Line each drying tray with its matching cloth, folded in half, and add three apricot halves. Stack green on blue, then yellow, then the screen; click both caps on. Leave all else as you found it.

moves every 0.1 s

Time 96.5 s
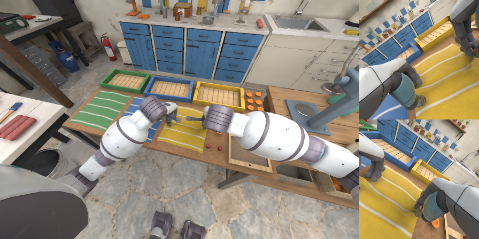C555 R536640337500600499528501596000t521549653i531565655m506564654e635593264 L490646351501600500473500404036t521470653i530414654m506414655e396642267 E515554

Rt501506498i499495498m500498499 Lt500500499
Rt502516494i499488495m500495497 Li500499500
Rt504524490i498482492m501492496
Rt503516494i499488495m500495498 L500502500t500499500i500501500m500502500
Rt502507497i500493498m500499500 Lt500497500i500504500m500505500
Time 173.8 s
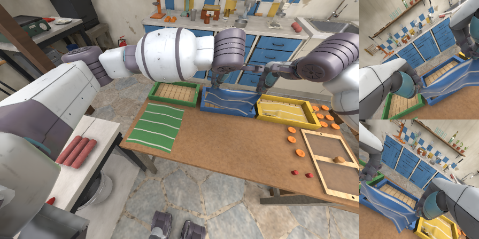C555 R595594356502599510520490598000t518550654i526563655m506561654e658571236 L546594365501600510480510402000t519437650i531425654m506411652e426561346 E515555

R520499531507499498500 L521499533507500498500e514498503
R518500532507499498500 L518500534507500498500e512497503
R516500534507500499500 L515500536507500498500
R513501536506500499500e493504514 L512501537506500498500
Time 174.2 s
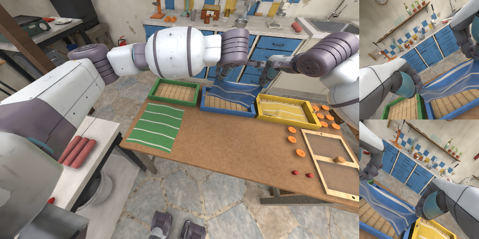C555 R602593370503598518519482596000t518550654i526563655m506561654e657572239 L554593379503598518481519404000t519437650i531425654m506411652e431560347 E515554

R509502538506500499500e492505517 L510502537506500499500
R507502538506500499500e490506519 L508502538506500499500
R507503538506500499500e489508519 L507503539506500498500
R508501538507500498500e489507519 L507502539506500498500
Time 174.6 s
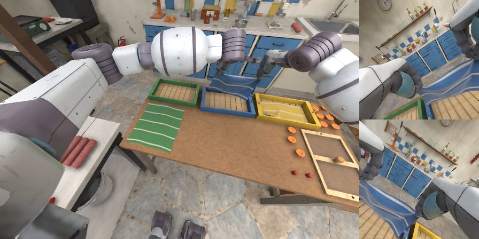C555 R605594385505597525518475595000t518550654i526563655m506561654e653574247 L557594394504597525481526405000t519437650i531425654m506411652e434560348 E515554

R507502539507500498500e488507520 L507503538506500498500
R507503538507500499500e488507520 L507503538507500498500
R507502539506500499500 L507502539507500498500
R507503538506500499500 L507504539506500498500
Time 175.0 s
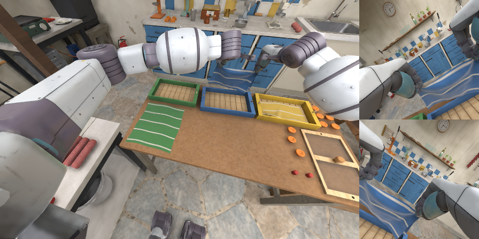C555 R608595401506595532518467593000t518550654i526563655m506561654e648576255 L560595410506594533481533408000t519437650i531425654m506411652e437560348 E515554

R506502538506500499500 L507503539506500498500e510502500
R507503537506501499500 L507504537506500499500e510501500
R506504534506501499500 L506505534506500499500e510501500
R505510527505500499500 L505511527505500499500
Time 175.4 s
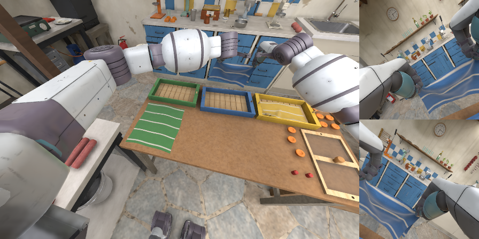C555 R611597416507592538518461590000t518550654i526563655m506561654e642579263 L563596424507592539482540410000t519437650i531425654m506411652e442561348 E515554

R503515519504500499500 L504515519
R501521511503500499500 L502521510502500499500
R500524504 L500524504
R500524498 L499525498e498512497
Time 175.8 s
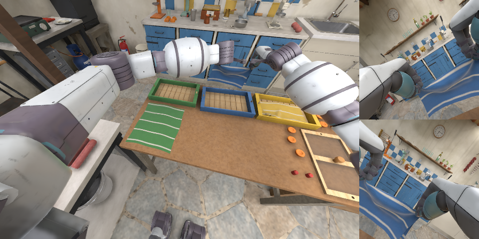C555 R612605420508591541517458589000t518550654i526563655m506561654e639583265 L564605428508591541482542411000t519437650i531425654m506411652e444565347 E515554

R499523494 L499523494e497510498
R498519489e504507489 L498519489e494509498
R497518484 L497517484
R497513481 L496514481
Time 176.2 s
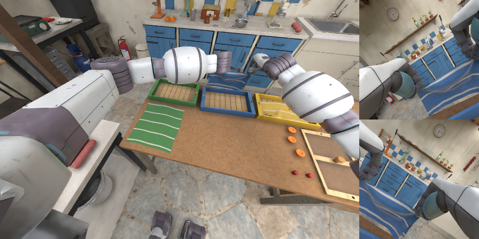C555 R611612415508591542517458589000t518550654i526563655m506561654e640586261 L563612424508591541482542411000t519437650i531425654m506411652e442569346 E515555

R496514479 L496513479
R495513479 L496513479
R496512479 L496512479e492507497
R496512480 L496512480e492505498
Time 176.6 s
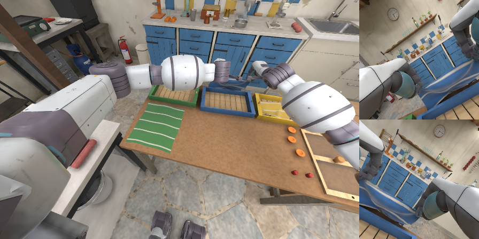C555 R609617407508591542518457589000t518550654i526563655m506561654e643590254 L561617415508591542482542411000t519437650i531425654m506411652e439573345 E515554

R497511481 L497511481
R497511482 L496511482
R497510483 L497510483
R496510483 L497510482
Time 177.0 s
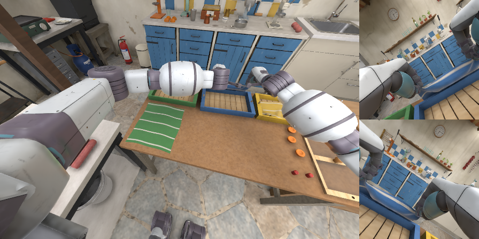C555 R608621399508590542518457589000t518550654i526563655m506561654e645592248 L560621408508591541482542411000t519437650i531425654m506411652e436576344 E515554

R497510482e506501486 L497510482e495505498
R497510482 L497509483e494504498
R497510482 L497509483e495504498
R497511483 L496511483
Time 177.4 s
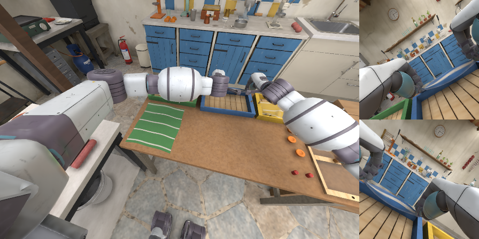C555 R607625392508591542518458589000t518550654i526563655m506561654e647593242 L559625401508591542482542411000t519437650i531425654m506411652e434578343 E515554

R497509483 L496510483
R496509483 L497509483
R496509483 L497508483
R497509484 L498508483
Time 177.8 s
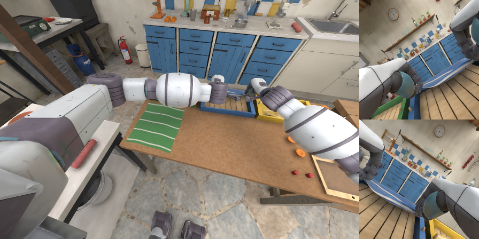C555 R605629385508591542518458589000t518550654i526563655m506561654e648595236 L557629394508591541482542411000t519437650i531425654m506411652e432581341 E515554

R497508485 L497508485e496503498
R497506486 L497506485
R497505486 L497505486
R498506486 L497506485
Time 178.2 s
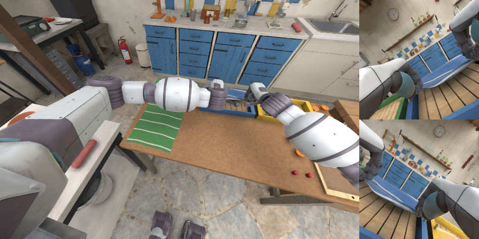C555 R604631380508591542518458589000t518550654i526563655m506561654e649596231 L556631388508591541482542411000t519437650i531425654m506411652e431583341 E515554

R498505486 L497506486
R497505486e504497490 L497506486
R497505486 L498505487
R497506486 L497505487e498502499
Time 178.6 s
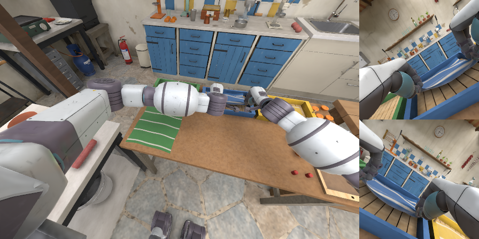C555 R603634374508590542518457589000t518550654i526563655m506561654e650595227 L555634383508591542482542411000t519437650i531425654m506411652e430586339 E515554

R498506486 L497505486e498502499
R498505487 L498505486
R498504488 L498504488
R498504492 L498504492
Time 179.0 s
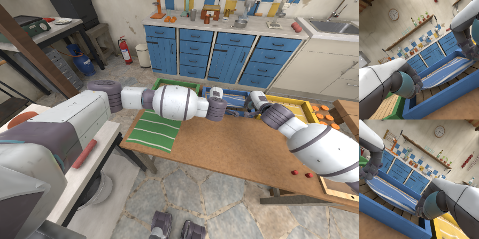C555 R602636369508591542518458589000t518550654i526563655m506561654e651596222 L554636378508591542482542411000t519437650i531425654m506411652e429587339 E515554

hold
hold
hold
hold
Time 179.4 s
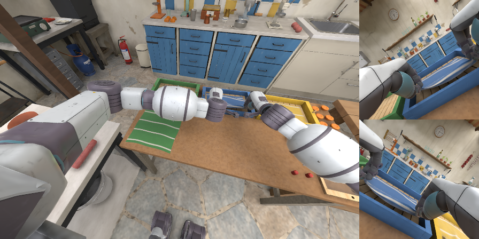C555 R602636369508591542518458589000t518550654i526563655m506561654e651596222 L554636377508591541482542411000t519437650i531425654m506411652e429588338 E515554

R500501497 L500501497
R499502494 L499502495
L499502495
R499501497
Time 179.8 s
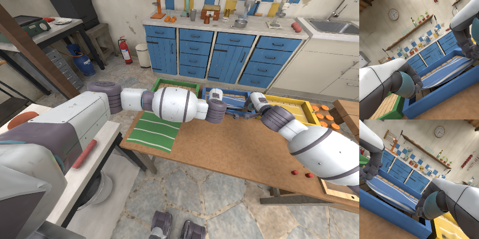C555 R601636367508590542518457589000t518550654i526563655m506561654e651596221 L553636376508591541482542411000t519437650i531425654m506411652e429588338 E515554

R500501499 L500500499
hold
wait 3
Rt506529488i503483492m501494496 Lt505485493i499516494m500501500
Rt504511495i503496498m500505499 Lt504502499i499507497m500503501
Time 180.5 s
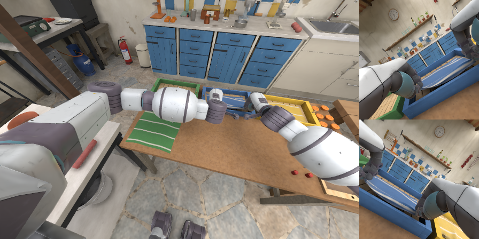C555 R601636367508591542518458589000t519550654i527563655m506562654e652596220 L553636376508591541482542411000t519437650i531425654m506411652e429588338 E515554

Rt503491499i502512500m500512500 Lt503521503i499496500m500505502
Rt502483500i502518501m500517501 Lt503526504i499492501m500505502
Rt502481500i501519500m500516501 Lt503528503i499490501
Rt500490500i501510500m500509501 Lt501514501i500495501m500502500
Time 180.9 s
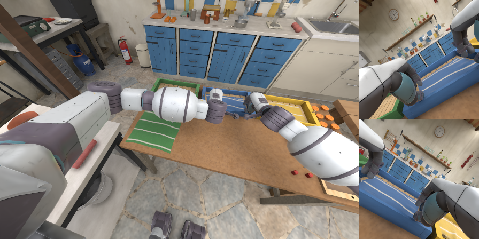C555 R601636367508590542518457589022t522538653i530580655m506579654e652596220 L553636376508591542482542411020t521458652i530419655m506417655e429588338 E515554

Rt500495500i500502499 Lt500512501i500499500
R500501500t500496501i500499500 Lt500510501
L500503500t500511502
Rt500496501 L500504500500501500500t500511502
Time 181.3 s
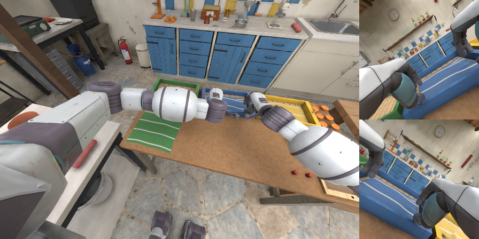C555 R602636367508591542518458589027t521535653i530583655m506582655e652596221 L553636376508591541482542411025t521463652i530418655m506417654e429588338 E515554

R500502501 L500504501
R501502502 Lt500510501
L501504501
R501501502 Lt500509501
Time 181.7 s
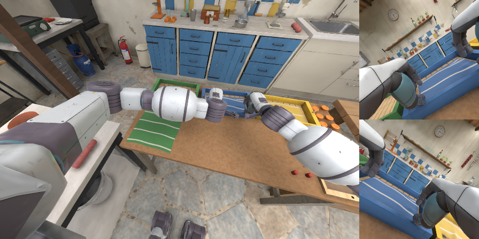C555 R602636367508591541518458589029t521533653i530582655m506582655e652596221 L554636376508591541482542411028t521467653i530418655m506418654e429588338 E515554

L501504500
R500499502499500500500 L501503500t500508502
R500496502498500500500 L501500501499500500500t500507502
R500492502497500500500t500500501 L500496501498500500500e500494503
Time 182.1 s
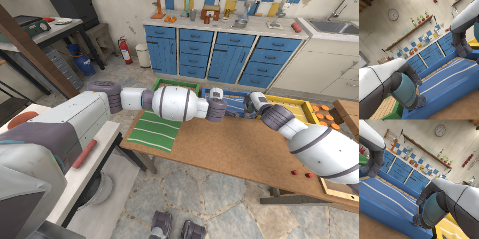C555 R602636368508591540518459589030t521532653i530582655m506582655e651595222 L554635377508591541482541411031t521470654i530418655m506418654e429588338 E515554

R501489501497500501500t500502500 L500492501497500500500t501504501
R501486501496500501500 L500487500496500501500t500501500
R501485501494500501500 L500485500494500501500t500495499
R500484501492500502500 L500484501492500502500t500494499
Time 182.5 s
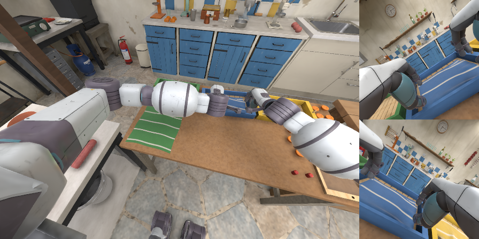C555 R602631368507593535518464592029t521533654i530582655m506582655e653592225 L554631377507593535481536409034t521472654i530418655m506418654e429584340 E515554

R500484500490500502500 L500485500490500502500t500495499
R500484499487500502500e504482518 L500483499487500503500t500497499e503485506
R500483498485500503500e503481522 L500483498485500503500e503483507
R500482498484500503500e501482523 L500482499484500503500
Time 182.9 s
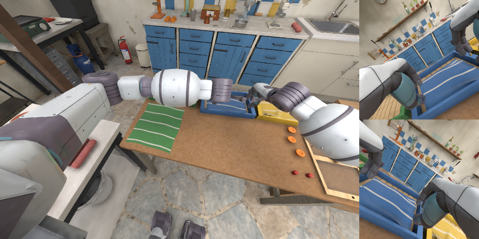C555 R602625367504598519519480596028t521534653i530582655m506582655e654585231 L554625376504598520480520404028t522467653i530418655m506418654e430579342 E515554

R499484498485500503500 L500486498485500503500
R499486499488500502500 L500486499488500502500
R500491499491500502500 L499491499491500502500
R500495500494500501500 L500495499495500501500
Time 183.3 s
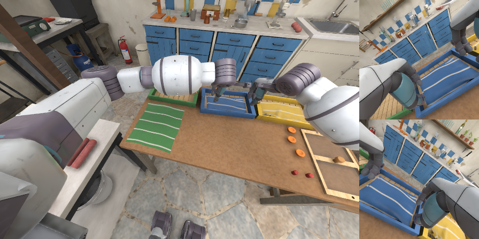C555 R601620365500600502519498598028t521534653i530582655m506582655e654581238 L553620374500600502480502402028t522467653i530418655m506418654e432575343 E515554

L500497500
L500499500499500500500
hold
hold
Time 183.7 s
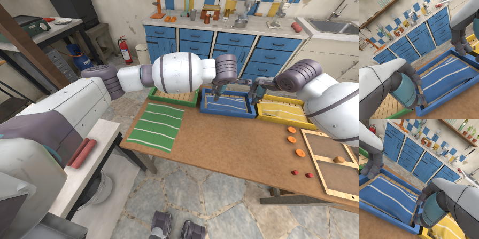C555 R601619365500600500519500598028t521534653i530582655m506582655e653581240 L553619374500600500480500402028t522467653i530418655m506418654e432575344 E515554

hold
Rt500504500i500496500m500496500
R501501503501500500500t500506500i500495500m500494500
R502504508504500499500i500495500m500494500
R503508513507500499500t500505500i500495500m500494500
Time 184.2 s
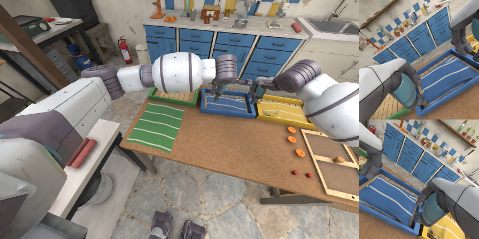C555 R602620367501600502519498598018t521539653i530578655m506577655e653581240 L553619374500600500480500402028t522467653i530418655m506418654e432575344 E515554

R504511518509500498500t500505500i500495500m500494500
R505512521510500498500t500505500i500494500m500494500
R505513523511500498500t500505500i500494500m500494500
R505514524512500498500t500505500i500494500m500494500e495512499
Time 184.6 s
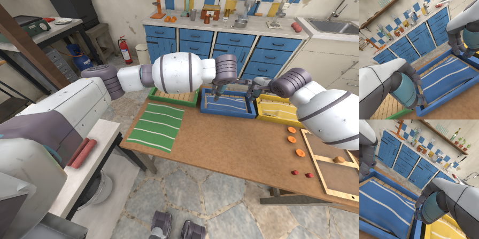C555 R604624375503599514519485597005t522544654i530571655m506569655e651586239 L553619374500600500480500402028t522467653i530418655m506418654e432575344 E515554

R506514524513500498500t500505500i500494500m500495500
R506514523512500498500t500505500i500495500
R505516522511500498500t500504499i500496499m500497499
R504515520510501498500t501511497i500492497m500496498
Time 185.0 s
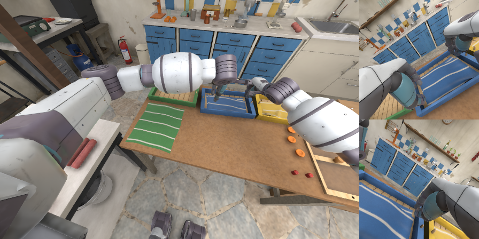C555 R606629385506595530519470594000t522549654i530565655m506564655e648591240 L553619374500600500480500402028t522467653i530418655m506418654e432575344 E515554

R503517515508501498500t501514495i500490496m500496497
R503516510505500499500t501512496i499491497
R502517506t500505498i499495498m500501500
R502516504501500500500t500501499i500498499m500502501
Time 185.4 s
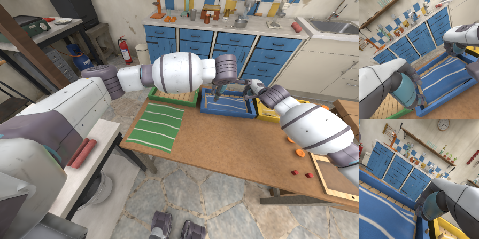C555 R607636390507593536518463591000t521552653i530565655m506562653e645597240 L553619374500600500480500402028t522467653i530418655m506418654e432575344 E515554

R501515502m500501501e497505501
R500512502e498503501
R500507502
R500504501
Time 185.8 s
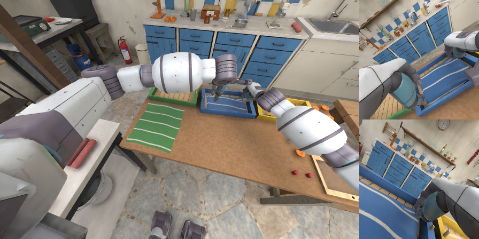C555 R608641391507593536519463591000t521550653i530565655m506563654e644598240 L553619374500600500480500402028t522467653i530418655m506418654e432575344 E515554

hold
hold
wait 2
R500501500
hold
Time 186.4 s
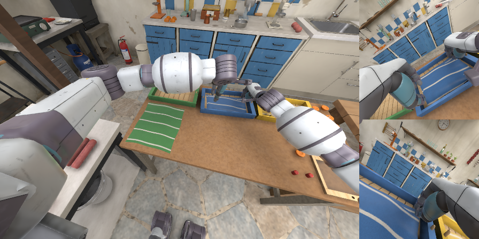C555 R608641391507593537519463591000t521550653i530565655m506563654e644598240 L553619374500600500480500402028t522467653i530418655m506418654e432575344 E515554

R500501500
R500501500
hold
R500501500
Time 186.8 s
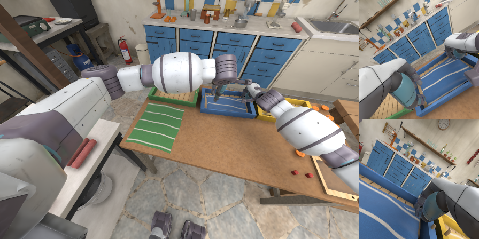C555 R608642391507593537519463591000t521550653i530565655m506563654e644599240 L553619374500600500480500402028t522467653i530418655m506418654e432575344 E515554

R500501500
R500502500
hold
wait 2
R500501500
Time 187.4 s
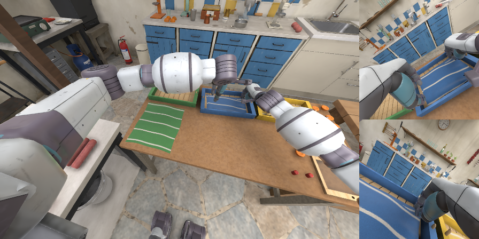C555 R608642391507593537519463591000t521550653i530565655m506563654e644599240 L553619374500600500480500402028t522467653i530418655m506418654e432575344 E515554

R500502500
R500504500
R500504500
R500504500
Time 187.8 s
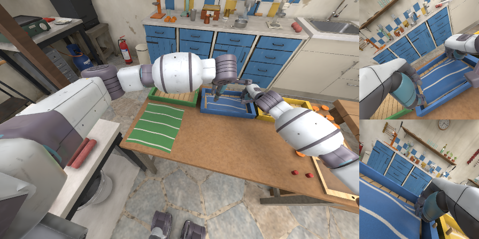C555 R608643391507593537519463591000t521550653i530565655m506563654e644599240 L553619374500600500480500402028t522467653i530418655m506418654e432575344 E515554

R500502500t501504500i499497499
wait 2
Rt500502499i500498499
Rt500501499
R500501500
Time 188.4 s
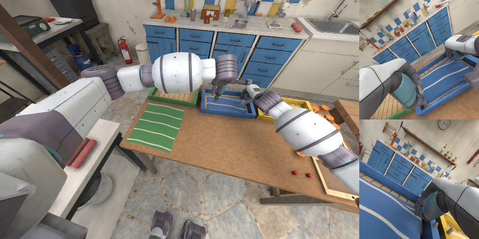C555 R607644391507593537519463591000t521550653i530566655m506563654e643600240 L553619374500600500480500402028t522467653i530418655m506418654e432575344 E515554

Rt501503499i500497499
R501502500
Ri500496499m500498500
Rt502513496i499490497m501495498
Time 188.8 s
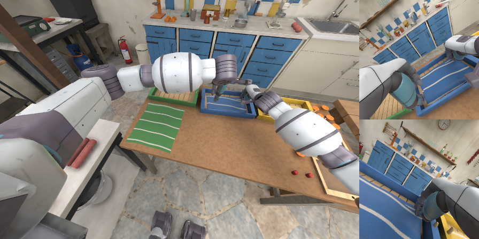C555 R608644391507593537518463591000t521551653i530565655m506563654e643600240 L553619374500600500480500402028t522467653i530418655m506418654e432575344 E515554

R500501500t503523491i499484493m501492496
Rt504527488i499481491m501491495
Rm500492496
Ri495484493
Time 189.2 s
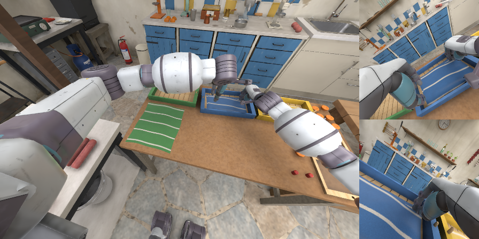C555 R607644391507593537519463591000t521557651i536558652m506561653e643600240 L553619374500600500480500402028t522467653i530418655m506418654e432575344 E515554

Rt503521490i492490495
Ri495487494
Rt507520491i499483492
Rt504506498i499493497m501498499
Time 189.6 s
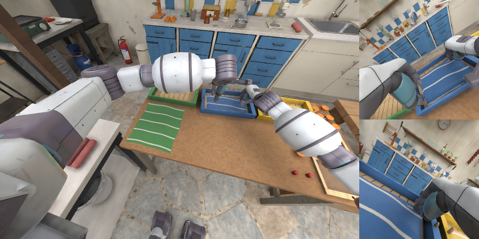C555 R607644391507593537519463591000t519558650i533560653m505561654e643600240 L553619374500600500480500402028t522467653i530418655m506418654e432575344 E515554

Rt502500500i497499500m501501500
Rt501496501i498502501m500502501
Rt501494501i500502500m500502500
Ri501501500m499502501
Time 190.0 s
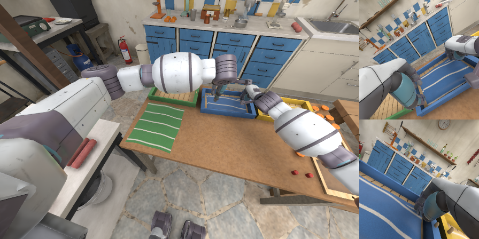C555 R607644391507593537519463591000t518556650i531563654m505563654e643600240 L553619374500600500480500402028t522467653i530418655m506418654e432575344 E515554

hold
Rt501495501i501502501m499503501
R500502499
R500503499
